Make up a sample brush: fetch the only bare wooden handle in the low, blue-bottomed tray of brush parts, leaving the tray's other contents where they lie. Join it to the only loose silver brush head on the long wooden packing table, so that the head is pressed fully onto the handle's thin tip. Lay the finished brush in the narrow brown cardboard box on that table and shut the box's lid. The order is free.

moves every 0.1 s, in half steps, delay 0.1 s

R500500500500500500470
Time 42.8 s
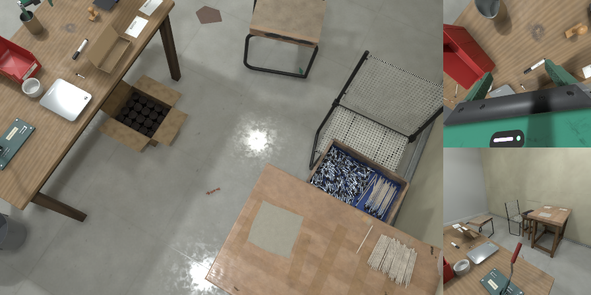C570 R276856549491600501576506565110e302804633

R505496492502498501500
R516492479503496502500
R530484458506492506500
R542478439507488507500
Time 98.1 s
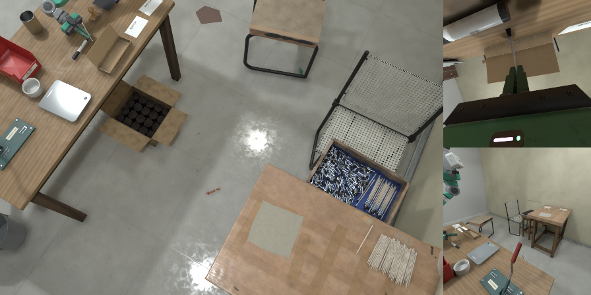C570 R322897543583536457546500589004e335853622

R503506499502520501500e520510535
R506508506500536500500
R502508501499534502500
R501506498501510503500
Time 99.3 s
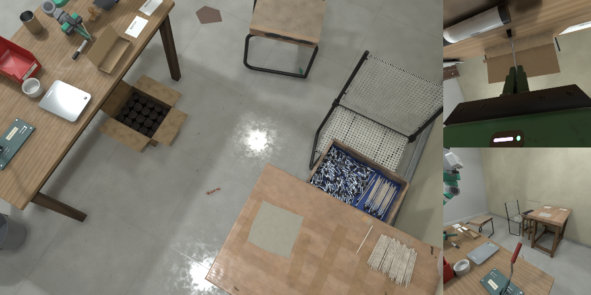C570 R322898543580535452551500586004e337855625

R499508497502492504500e487490487
R502508501503516502500e514506530
R504508505502532501500e535520556
R503508502502532501500e539522554
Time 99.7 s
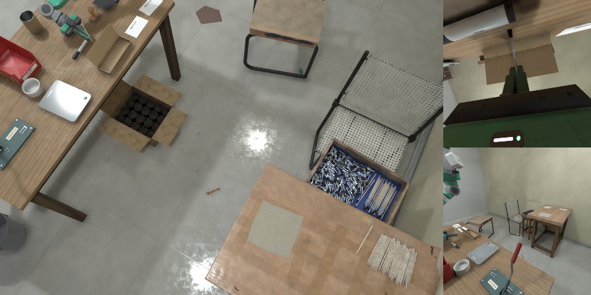C570 R322898543579536450553500585004e338855627

R503508499502508501500
R500508500501486503500
R499508497501482503500
hold
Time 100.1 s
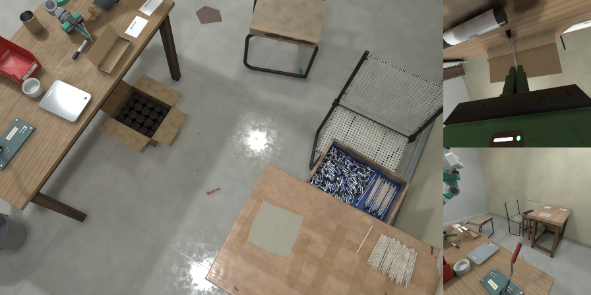C570 R321898542579535450553501585004e338855626

hold
hold
hold
R503490499501496506500
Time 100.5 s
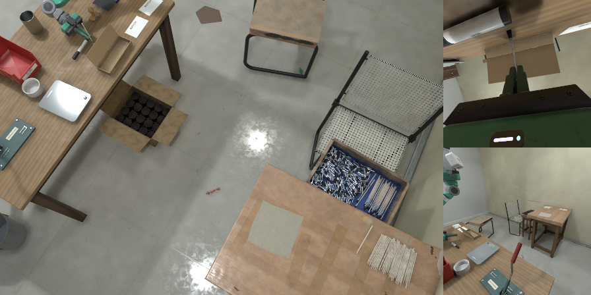C570 R322898543580535452551501586004e338855626

R506474499502492511500
R506468499500486519500
R506476499495480526500e482472505
R507486497495476530500e480470501
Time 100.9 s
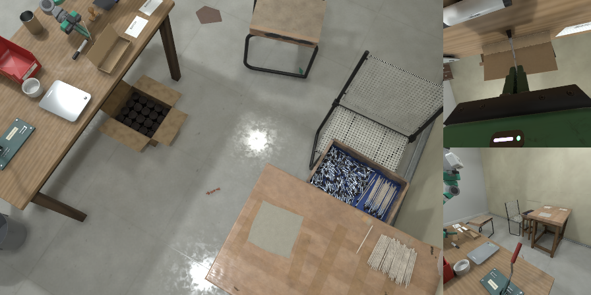C570 R323893542579547460541509591004e336851628

R507492497495474530500e482472498
R506494499495474530500
R506494499495474530500
R504494498496476531500
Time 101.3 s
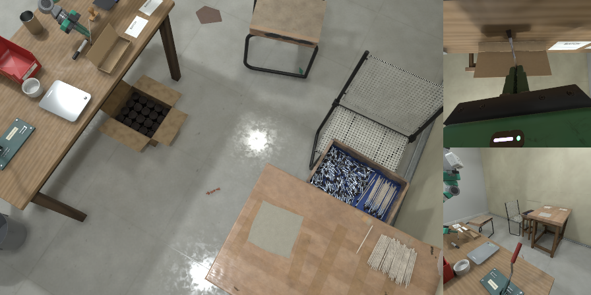C570 R324892542574560471523518596004e332846628

R505494496496476531500
R504494498495476530500
R504494498495474530500
R502492497495474530500e486472500
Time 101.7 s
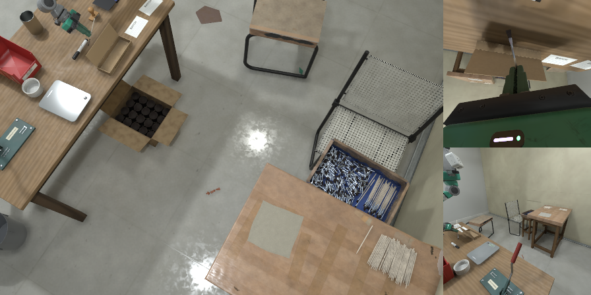C570 R325890542564575481501524597004e330842628

R503492495496474531500
R502492497496476531500
R502494497495476530500
R502492497495476530500
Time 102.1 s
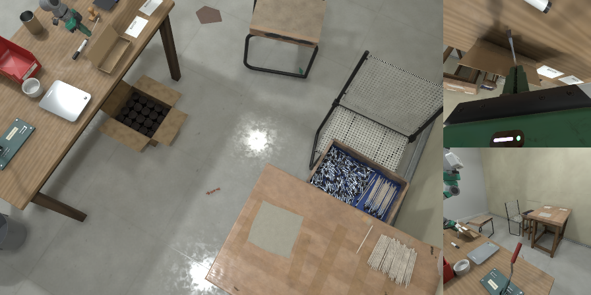C570 R325889541549587489479525595004e328837628

R502492494495474530500
R502490494495474530500
R502492494495474530500
R502490494496476531500e491472503
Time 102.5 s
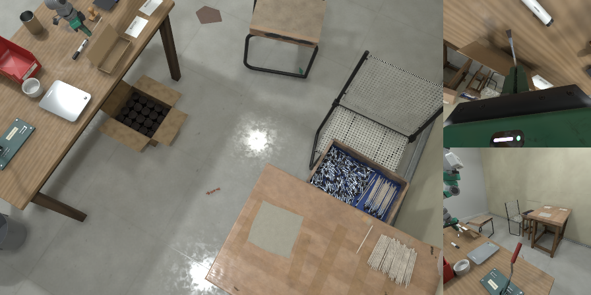C570 R326887540531595492457521588004e327833629

R502490494496476531500
R503490492495476530500
R504490493495474530500
R504490491495474530500
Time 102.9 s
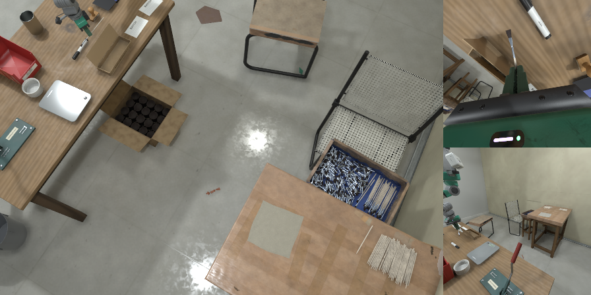C570 R326885538511599493438512578004e325828629

R504490491496474531500
R507490490495476530500
R508488488495476530500
R509490487495476530500
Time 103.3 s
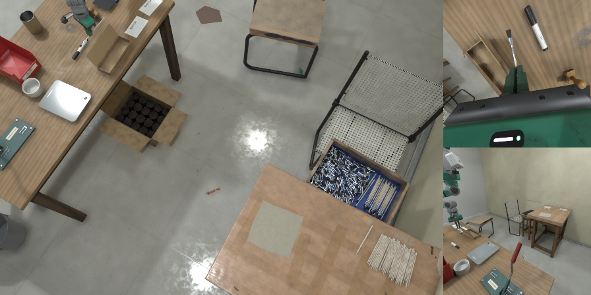C570 R327883536491599489424500565004e324824628

R512490486496474531500
R517490485496474531500
R522490481495476530500
R534494474496476528500
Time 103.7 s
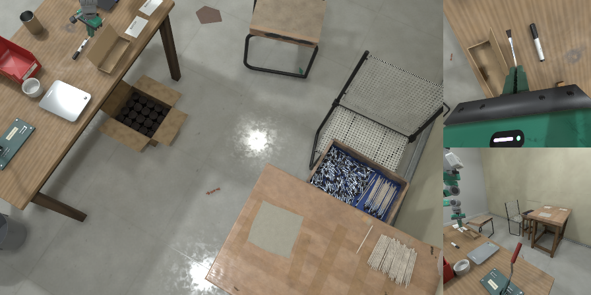C570 R330881533472594483416484551004e322821626

R552500467495478526500
R569508459496486517500
R579516459
R569516464
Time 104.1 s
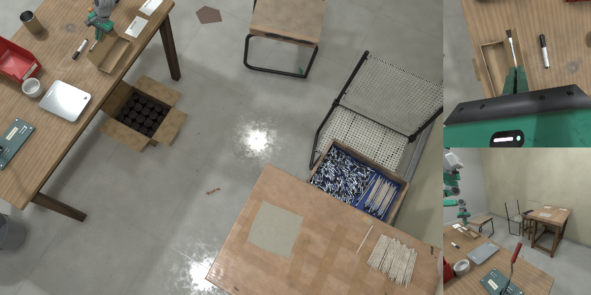C570 R343882525462590477413474543004e320823612

R549512477
R524506489
hold
R500500500
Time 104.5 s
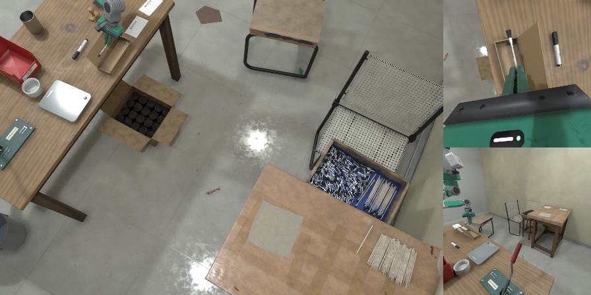C570 R350884522462590477413474543004e320826604

hold
hold
hold
R508520495
R518542490
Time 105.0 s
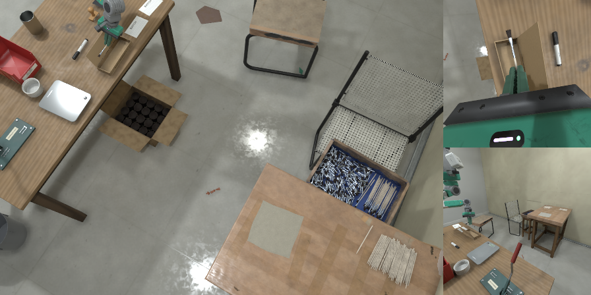C570 R350885522462590478413474543004e320826604

R518564490
R509576497
R498582503
R491582506e513532509
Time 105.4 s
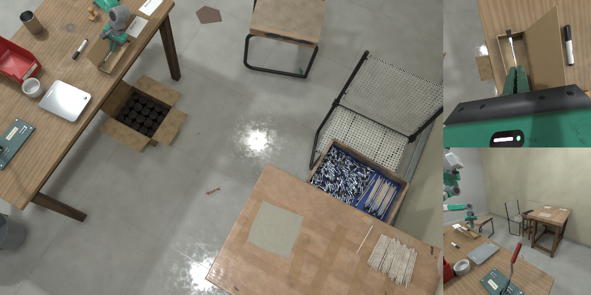C570 R352899521462590478413474543004e322833601

R488574507e513530513
R488564507e511526512
R492548505500500500500e507518507
R493532503500500500511e504510505
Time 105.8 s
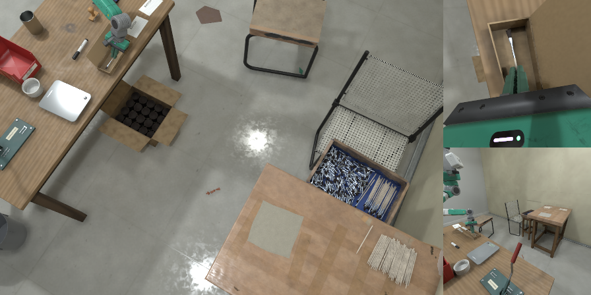C570 R350913522462590478413474543004e324838604

Re502506504
R499504502
hold
R500500500
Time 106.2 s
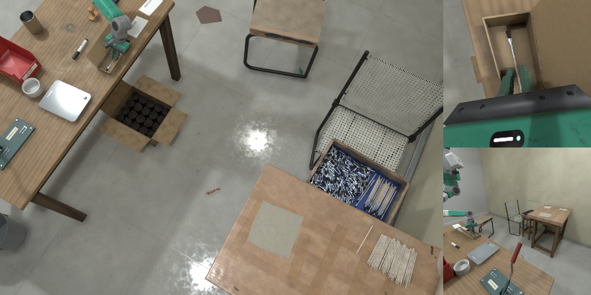C570 R350915522462590478413474543015e324839604

hold
hold
R504476498
R508452495500500500485
R503432495498500499500
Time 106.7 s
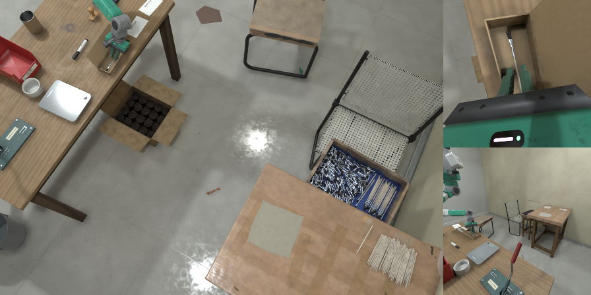C570 R350910522462590478413474543011e323837604

R497420498494500494500
R480412506488500485500e492456564
R461408513483498479500e499448597
R445410519482498476500e507446614
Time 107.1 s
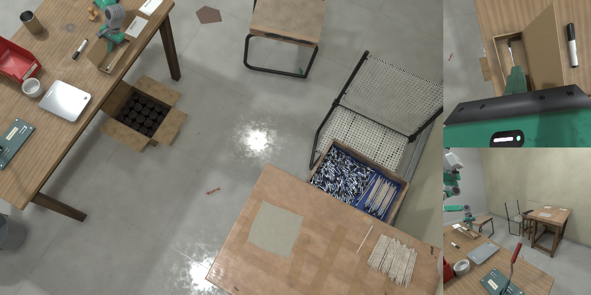C570 R347893523470591471411485544000e322828614

R435420522481498478500
R422448532487500484500
R411482542493500493500
R425520535
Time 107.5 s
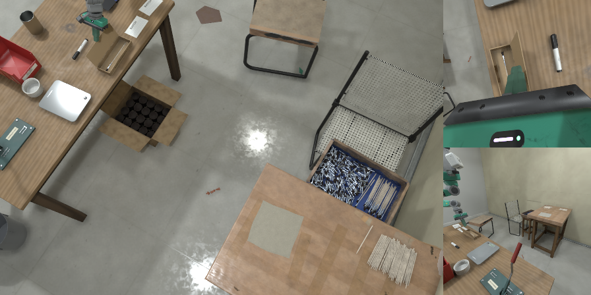C570 R332882529481591463410499544000e325819635

R453548522498500499500
R483556508
R499548502
R504528501
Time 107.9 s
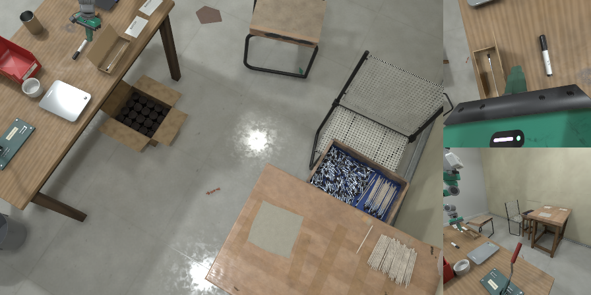C570 R326891532481591462410500544000e328823639

hold
hold
hold
R515500491
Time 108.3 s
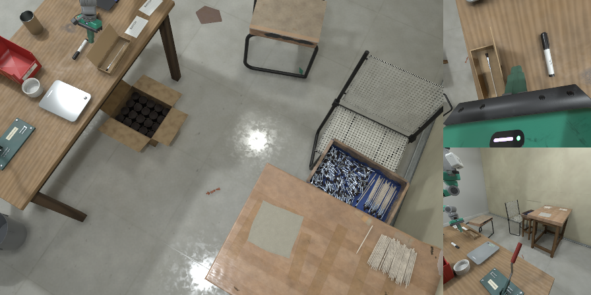C570 R326893532481591462410500544000e328824639

R534498481e495518482
R545498475e494524472
R546500477
R549504477
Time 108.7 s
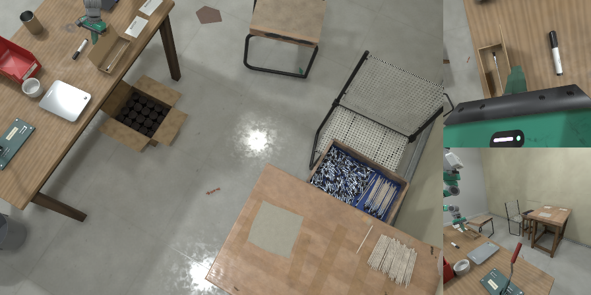C570 R334892528481591462410500544000e327828634

R550508475
R550516475
R549528477
R545536479
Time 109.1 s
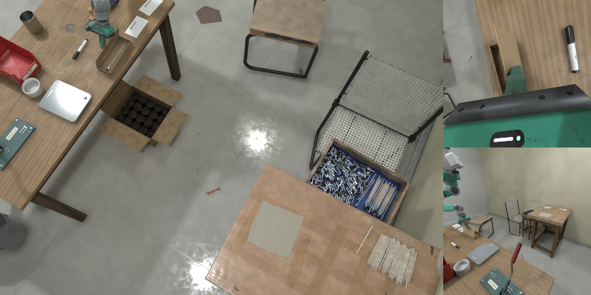C570 R344896523481591462410500544000e326833626

R538542482
R526544486
R515542491e510532488
R509536497
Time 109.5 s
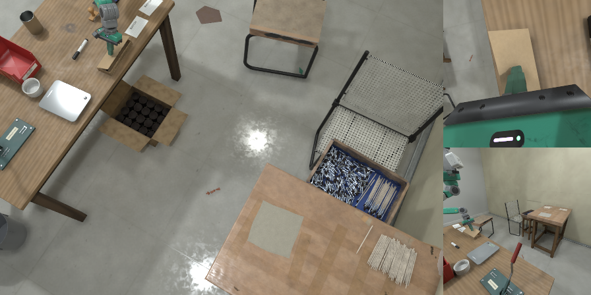C570 R350904520481591462410500544000e327840621

R504528501
R502516501
hold
R500500500
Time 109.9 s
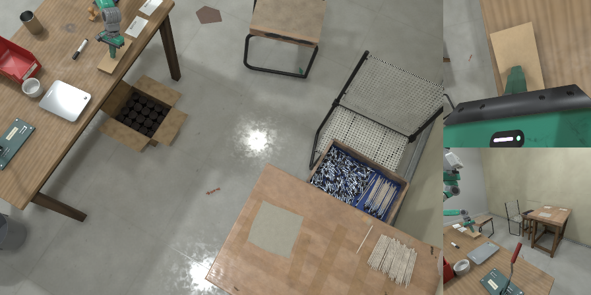C570 R350908520481591462410500544000e328842621

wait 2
R500478500
R497454501500500500540
R490428501500500500540e486466503
R482418502500500500540e484458506
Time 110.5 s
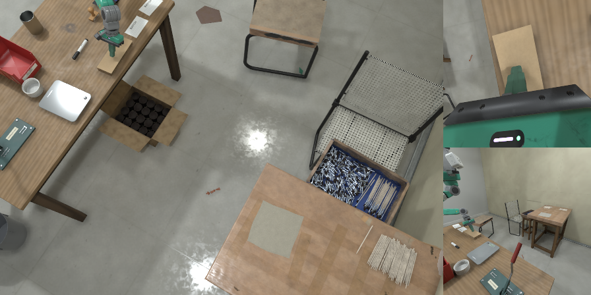C570 R350902520481591462410500544008e326838621

R473414504500500500540e485454512
R465422506500500500540
R470440506500500500540
R479460503500500500532
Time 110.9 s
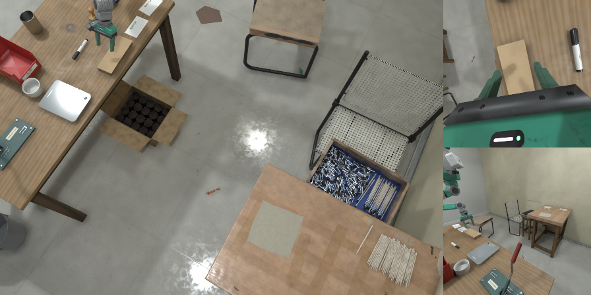C570 R344885521481590462410500544089e324829624

R490482501
R496494499
hold
hold
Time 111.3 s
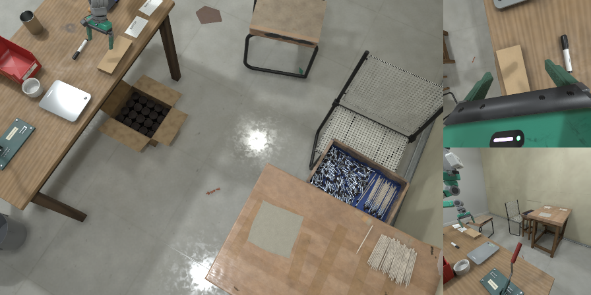C570 R342882521481591462410500544110e323827625

hold
hold
hold
hold
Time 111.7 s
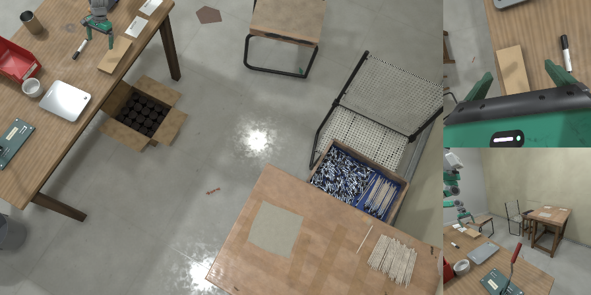C570 R343882521481590462410500544110e323827625

hold
hold
hold
hold
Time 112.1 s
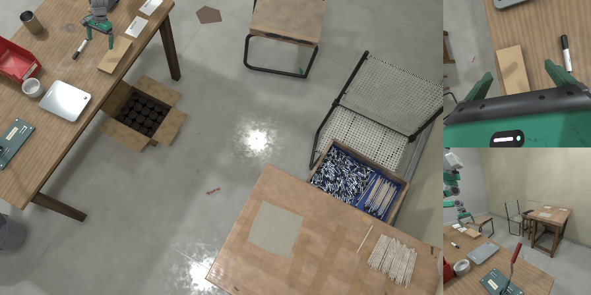C570 R343882521481590462410500544110e323827625

done
